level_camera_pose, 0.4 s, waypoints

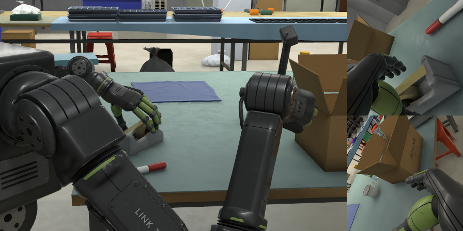R 202 240 881, -24 23 94, 94 28 17, 96, tips 15 -12 123, 21 106 124, 4 106 125, -13 107 122, -28 104 102. L -91 415 1210, 39 89 23, -81 21 55, 86, tips 15 4 124, 21 -97 125, 4 -97 125, -13 -98 121, -27 -95 107. Camera 1220, 0 30 95, 100 -1 0
R550560470476523594594528517096t500500500i500500500m500500500r500500500l500500500 L477604552539589523419521555086t500500500i500500500m500500500r500500500l500500500

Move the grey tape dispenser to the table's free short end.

R550560470476523594595528517096 L472584552538589524418520554086l499497499
